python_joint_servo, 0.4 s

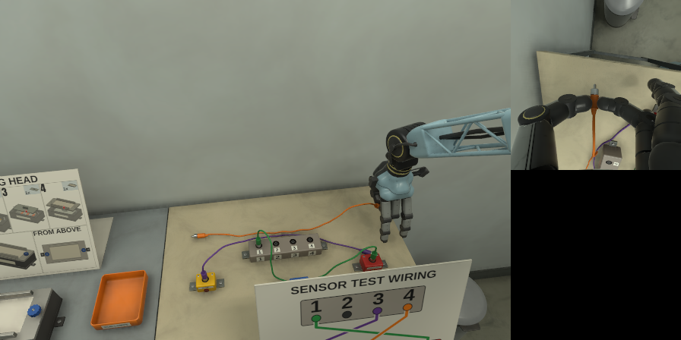R joints 39 60 38 89 132 -42 10, 811 -180 918, 10 1 -99, -98 -15 -10, 7, tips 0 -18 158, 30 94 176, 0 12 160, -30 99 175. Torso joints 618. Base. Camera 169 183 1719, 72 1 -69, -3 -100 -4
arm.servo_j([0.683, 1.048, 0.672, 1.546, 2.307, -0.740, 0.170])
arm.gripper.move(0.007)
arm.move_thumb(0.000, -0.018, 0.158)
arm.move_index(0.030, 0.094, 0.176)
arm.move_middle(0.000, 0.012, 0.160)
arm.move_ring(-0.030, 0.099, 0.175)
torso.move(0.618)
base.move(0.000, 0.000, 0.000)

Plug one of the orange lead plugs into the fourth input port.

arm.servo_j([0.941, 1.171, 0.965, 1.472, 2.572, -0.993, -0.185])
arm.gripper.move(0.000)
arm.move_thumb(0.000, 0.001, 0.146)
arm.move_middle(0.000, -0.016, 0.140)
